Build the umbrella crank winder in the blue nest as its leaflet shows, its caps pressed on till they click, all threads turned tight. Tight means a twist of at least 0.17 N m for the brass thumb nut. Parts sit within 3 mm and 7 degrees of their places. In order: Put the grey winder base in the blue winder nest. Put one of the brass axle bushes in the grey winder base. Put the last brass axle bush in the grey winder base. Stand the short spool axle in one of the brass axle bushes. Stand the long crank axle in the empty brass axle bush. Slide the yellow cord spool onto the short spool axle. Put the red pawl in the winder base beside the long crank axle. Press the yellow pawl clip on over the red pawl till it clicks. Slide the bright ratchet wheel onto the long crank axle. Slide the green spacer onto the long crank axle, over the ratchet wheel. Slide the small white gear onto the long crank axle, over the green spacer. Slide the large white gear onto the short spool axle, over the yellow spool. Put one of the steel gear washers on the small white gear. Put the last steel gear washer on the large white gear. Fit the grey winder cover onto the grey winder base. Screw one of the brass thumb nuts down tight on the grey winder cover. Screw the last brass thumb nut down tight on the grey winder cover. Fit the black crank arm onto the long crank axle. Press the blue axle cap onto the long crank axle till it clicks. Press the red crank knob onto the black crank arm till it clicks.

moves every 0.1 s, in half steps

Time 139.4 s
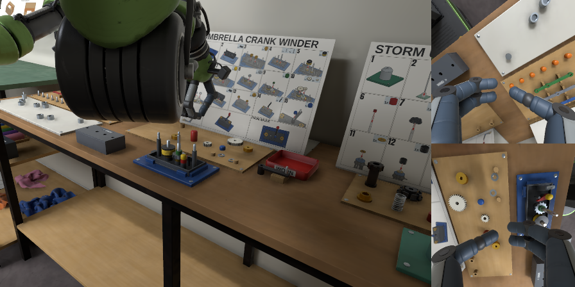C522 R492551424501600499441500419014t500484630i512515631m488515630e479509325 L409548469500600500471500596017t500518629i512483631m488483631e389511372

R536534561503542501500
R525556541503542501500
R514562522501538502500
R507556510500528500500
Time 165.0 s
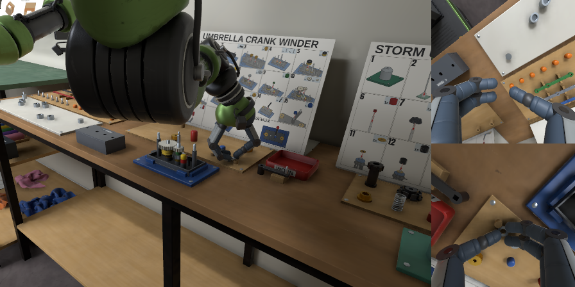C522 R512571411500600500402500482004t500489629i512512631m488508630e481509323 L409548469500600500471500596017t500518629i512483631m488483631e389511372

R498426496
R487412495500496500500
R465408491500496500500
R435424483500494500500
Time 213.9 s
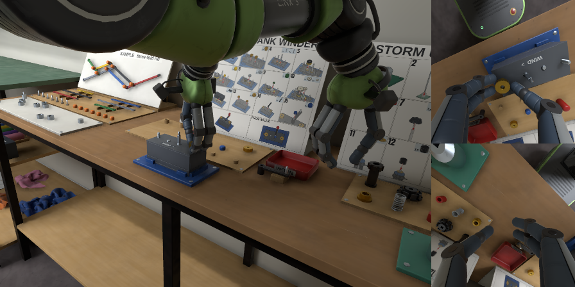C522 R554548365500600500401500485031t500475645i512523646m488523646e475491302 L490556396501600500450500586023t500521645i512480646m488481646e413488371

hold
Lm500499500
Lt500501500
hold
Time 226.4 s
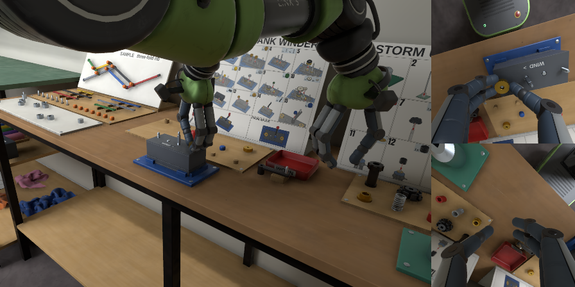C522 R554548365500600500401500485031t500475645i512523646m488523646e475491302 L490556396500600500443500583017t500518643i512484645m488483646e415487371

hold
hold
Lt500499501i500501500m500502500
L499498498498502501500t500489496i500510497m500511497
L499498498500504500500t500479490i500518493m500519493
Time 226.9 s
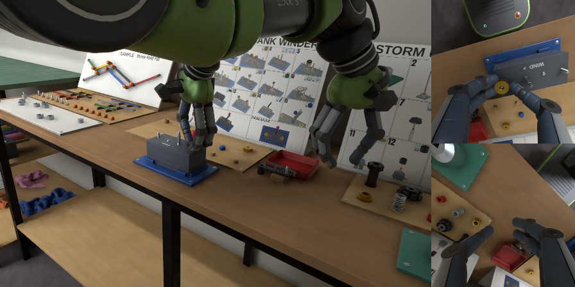C522 R554548365500600500401500485031t500475645i512523646m488523646e475491302 L490556396500600500443500582016t500517644i512484645m488484646e415487371

L499498498500508500500t500476487i500520491m500520491
L500498500500522500500t500476488i500518492m500520491
L500498500500542500500t500477489i500516493
L499498498500574500500m500519492
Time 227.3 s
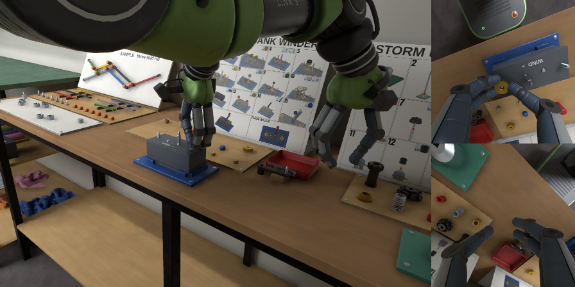C522 R554548365500600500401500485031t500475645i512523646m488523646e475491302 L490556396499600500454500589012t500515643i512487645m488486645e414487371

L499498498499604498500t500478490m500518493
L499498498499622498500
L499498498501630497500t500480490i500515494m500517493
L499498498502632499500t500480491i500514494m500516493
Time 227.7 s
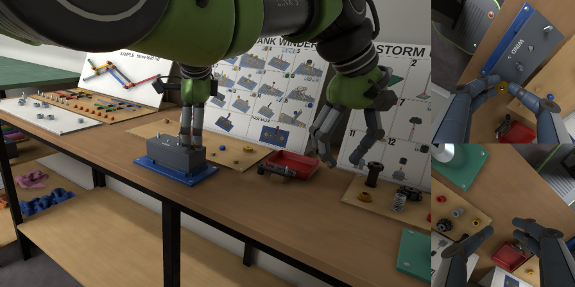C522 R554548365500600500401500485031t500475645i512523646m488523646e475491302 L490556396499600499519501598011t500515643i512487645m488486645e402490370

L499498498501632497500t500481492i500514495m500515494
L499498498501626497500t500482492i500513495m500514494
L499500498501620497500t500483493m500513494
L499500498502588495500t500484493i500513495
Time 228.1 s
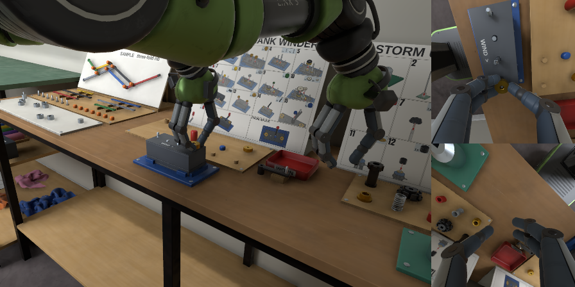C522 R554548365500600500401500485031t500475645i512523646m488523646e475491302 L491556395498600500582502558012t500515643i512487645m488486645e393491369

L500498500500550496500m500513495
L497498499t500485494i500512495
Lm500512495
hold
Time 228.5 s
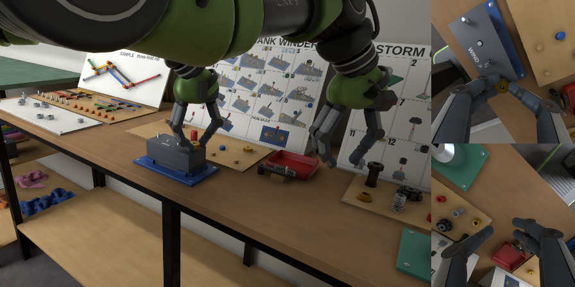C522 R554548365500600500401500485031t500475645i512523646m488523646e475491302 L491556395500600500592500539012t500515643i512487645m488486646e391491369

Lt500486494i500510496m500511495
Lt500494498i500505498m500505498
L497500499500498500500t500501500i500499500m500499500
Lt500502500i500498500m500498500
L497500499500494500500
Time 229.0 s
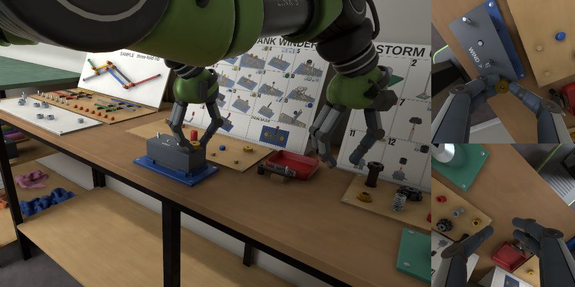C522 R554548365500600500401500485031t500475645i512523646m488523646e475491302 L491556396500600500592500539016t500518644i512485645m488485646e391491369

L497498499500468500500
L497498499500432500500
L497500499500400500500
L497500499500378500500
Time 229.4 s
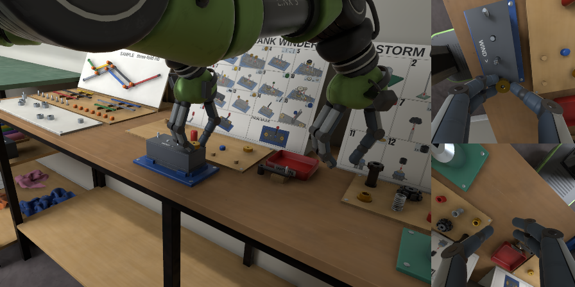C522 R554548365500600500401500485031t500475645i512523646m488523646e475491302 L490556395499600499574501567018t500519644i512484645m488484646e393491369

L498498501502364499500
L498498501503356501500t500498499
L500496500503354501500t500497499
L497498499501354502500
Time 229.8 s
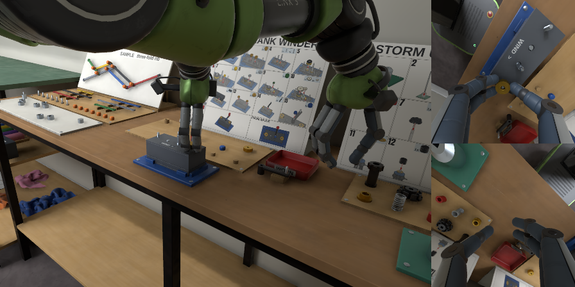C522 R554548365500600500401500485031t500475645i512523646m488523646e475491302 L490556396500600499500501600018t500519643i512484645m488483646e405490370

L497496499501370502500
L497496499501412502500
hold
hold
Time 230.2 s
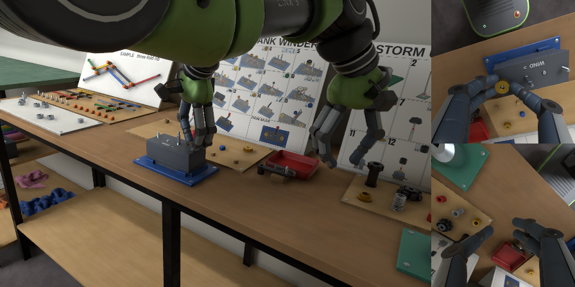C522 R554548365500600500401500485031t500475645i512523646m488523646e475491302 L490556396500600500444500583018t500518643i512484645m488483646e415487371

hold
hold
L499500498500502500500t500499501i500501500m500502500
Lt500488497i500510497m500511497
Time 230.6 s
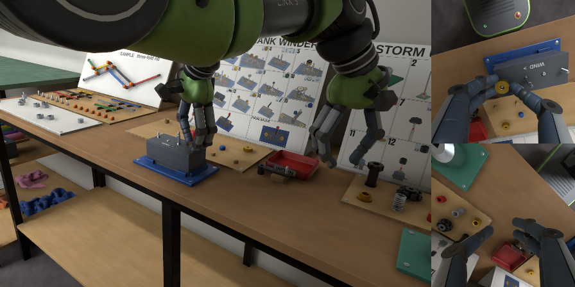C522 R554548365500600500401500485031t500475645i512523646m488523646e475491302 L490556396500600500443500582018t500518643i512484645m488483646e415487371

L499500498500504500500t500478490i500518493m500519492
L497500499500508500500t500475487i500520491m500520491
L498498501500522500500i500519492m500520491
L498498501500542500500t500478489i500517493m500519492
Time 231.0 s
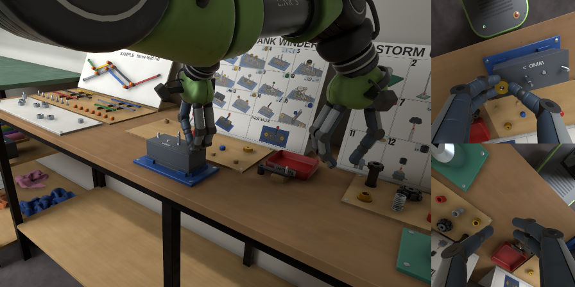C522 R554548365500600500401500485031t500475645i512523646m488523646e475491302 L490556396500600500448500585012t500515643i512487645m488486645e415487371

L499498498500574500500t500480491i500516494m500518493
L499498498500604500500m500517493
L499498498500622500500
L499498498499630498500t500481492i500515494m500515494
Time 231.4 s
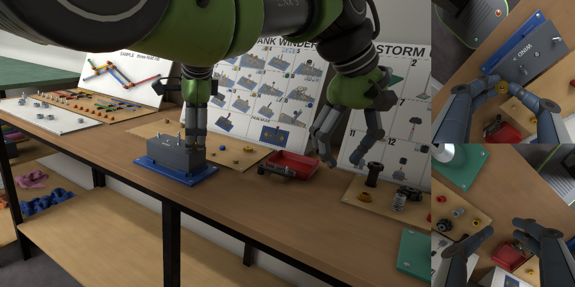C522 R554548365500600500401500485031t500475645i512523646m488523646e475491302 L490556396499600499499501600012t500516643i512487645m488487645e406489370

L499498498501632497500t500482492i500514494m500514494
L499500498501632497500t500483493i500513495m500513495
L499500498501626497500t500484493i500512495
L499500498501618497500t500485494m500512495
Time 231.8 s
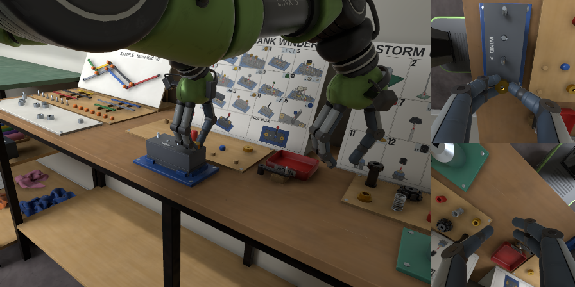C522 R554548365500600500401500485031t500475645i512523646m488523646e475491302 L491556395498600500570502571012t500516643i512487645m488487645e394491369

L499498498500588496500
L500498500500550496500i500511495
hold
L497498499i500511496m500511496
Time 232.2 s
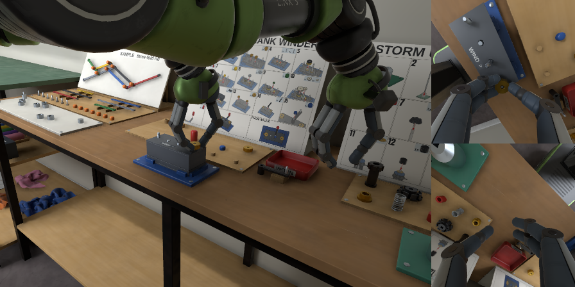C522 R554548365500600500401500485031t500475645i512523646m488523646e475491302 L491556396500600500592500539012t500516643i512487645m488487645e391491369

hold
Lt500487495i500510496m500510496
Lt500494498i500505498m500505498
L497500499500498500500t500501500i500500499m500500499
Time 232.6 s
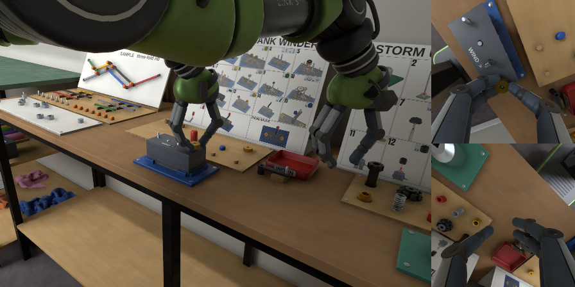C522 R554548365500600500401500485031t500475645i512523646m488523646e475491302 L491556395500600500592500539013t500516643i512487645m488486646e391491369

Lt500502500i500498500m500498500
L497500499500496500500
L497498499500468500500
L497498499500432500500
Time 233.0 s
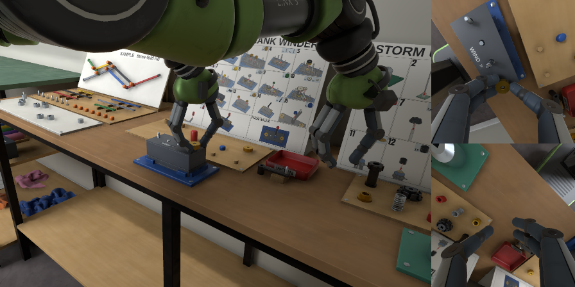C522 R554548365500600500401500485031t500475645i512523646m488523646e475491302 L491556396500600500590500544017t500519644i512485645m488484646e391491369

L497500499500400500500i500499500
L497500499500378500500
L498498501502364499500
L500498500502356499500t500498499
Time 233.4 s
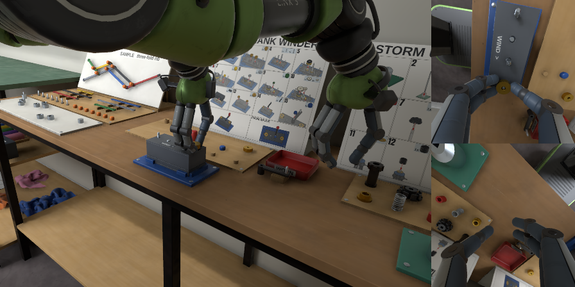C522 R554548365500600500401500485031t500475645i512523646m488523646e475491302 L490556395499600499543501590018t500520644i512484645m488484646e398491369

L500496500503354501500
L497498499501354502500
L497496499501368502500
L497496499501412502500
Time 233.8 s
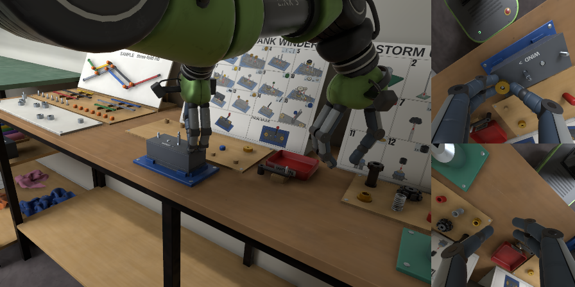C522 R554548365500600500401500485031t500475645i512523646m488523646e475491302 L490556395501600499459501591018t500519643i512484645m488483646e412488371

hold
L498498501
Li500501500
hold
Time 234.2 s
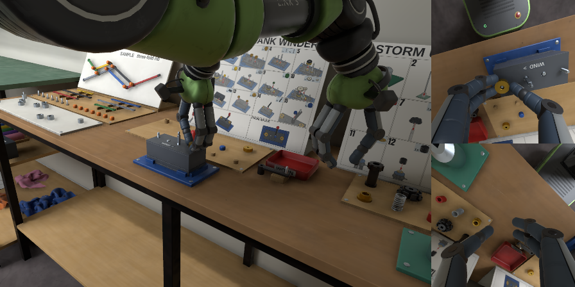C522 R554548365500600500401500485031t500475645i512523646m488523646e475491302 L490556396500600500443500582018t500519643i512484645m488483646e415487371

L497500499500500500500m500501499
Lt500503502i500499501m500499500
Lt500493499i500507498m500508498
L499498498500502500500t500482493i500516494m500517494
L500498500500504500500t500475488i500521491m500522491
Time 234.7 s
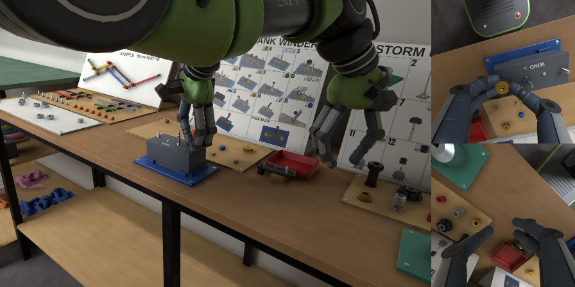C522 R554548365500600500401500485031t500475645i512523646m488523646e475491302 L490556395500600500444500583014t500517643i512487645m488485645e415487371

L500498500500506500500t500478488i500518492m500520491
L498498501500516500500t500478489i500516493m500520491
L500498500500534500500t500479490i500514494m500520492
L499498498499564498500t500480491
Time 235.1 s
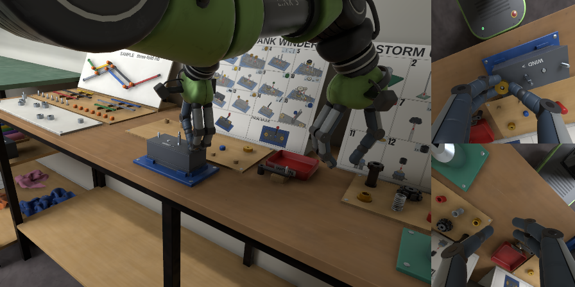C522 R554548365500600500401500485031t500475645i512523646m488523646e475491302 L490556396499600499455500590012t500516643i512488645m488486645e414487371

L499498498499596498500m500518492
L497498499502618499500t500481491i500514494m500516493
L499498498502628499500t500482492i500513495m500515494
L499498498502632499500
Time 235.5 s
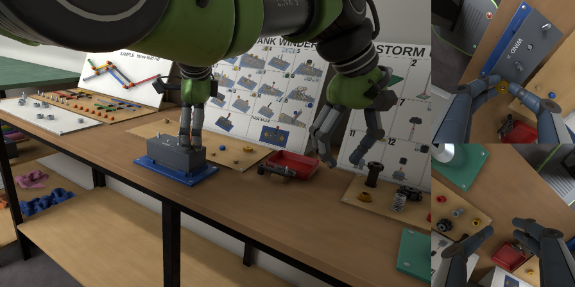C522 R554548365500600500401500485031t500475645i512523646m488523646e475491302 L490556396499600499523501597012t500516643i512488645m488487645e403490370

L499498498501632497500t500483493i500512495m500514494
L499498498501628497500
L499498498501622497500t500484493i500512495
L500498500500600496500t500484494m500513495
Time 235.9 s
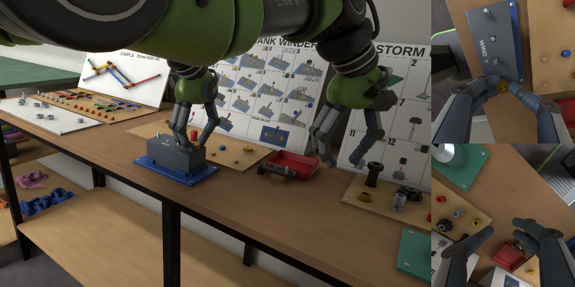C522 R554548365500600500401500485031t500475645i512523646m488523646e475491302 L491556395498600500583502555012t500516643i512488645m488487645e393491369

L500498500500562496500t500485494
Li500511496
Lm500513495
Lt500486495i500510496m500512495
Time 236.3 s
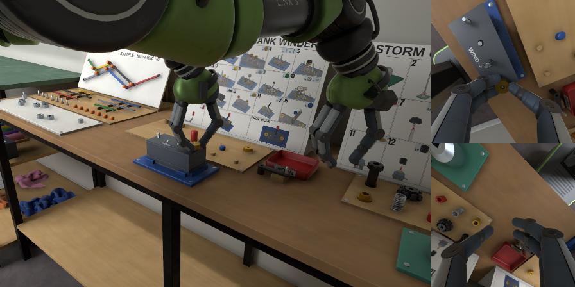C522 R554548365500600500401500485031t500475645i512523646m488523646e475491302 L491556396500600500592500539012t500516643i512487645m488487645e391491369

Lt500487495
Lt500493498i500506498m500507498
L499498498500498500500t500499500i500501500m500501500
Lt500501500i500499500m500499500
L499498498500496500500t500502500i500498500m500498500
L497500499500480500500
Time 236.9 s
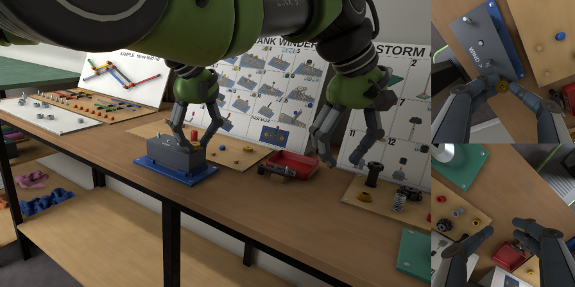C522 R554548365500600500401500485031t500475645i512523646m488523646e475491302 L491556396500600500592500540016t500518644i512486646m488485646e391491369

L497500499500444500500
L497500499500410500500t500500499
L497500499500382500500
L498498501502366499500
